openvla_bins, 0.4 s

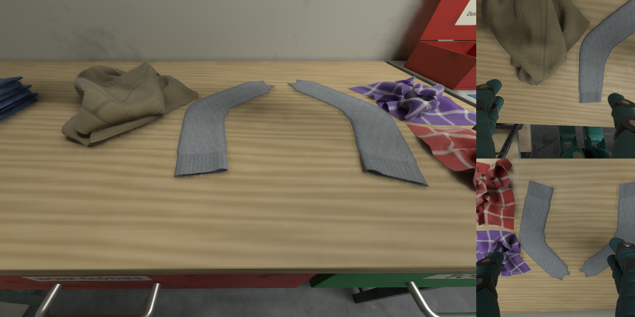R 195 -237 158, 0 71 71, -100 0 0, 126, tips 0 -75 146, 12 74 147, -12 74 147. L -196 -240 196, 0 71 70, 100 0 0, 126, tips 0 75 145, 12 -74 147, -12 -74 147. Base. Head 0 45. Camera 1022, 0 -71 -71

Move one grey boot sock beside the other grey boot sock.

128 128 128 129 128 128 255 128 128 128 128 128 128 128 128 128 128 128 128 129 128 128 255 128 128 128 128 128 128 128 128 128 128 128 128 128 128
